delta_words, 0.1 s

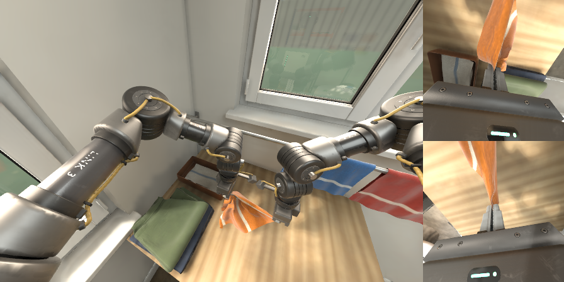R 245 553 228, 8 100 -3, 46 -1 89, 2. L 68 552 321, 4 100 -2, -46 0 -89, 3. Base. Head 3 39. Camera 743, 0 63 78, 100 0 0

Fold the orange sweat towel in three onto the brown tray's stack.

R right 11 down 25 away 17 tipaway 3 close 2 L right 11 down 24 away 17 tipaway 3 tipright 1 close 3 B500500500
